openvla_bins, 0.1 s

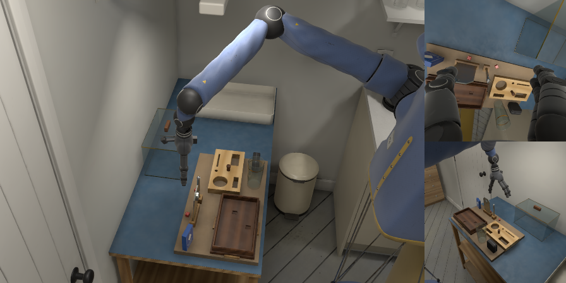R -114 81 1744, -6 64 77, -5 -77 63, 152, tips 0 -92 177, 15 90 178, -15 90 178. Base. Camera 1463, 2 -75 -66

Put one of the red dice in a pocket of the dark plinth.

128 128 129 130 125 123 255 128 128 128 128 128 128 128 128 128 128 128 128
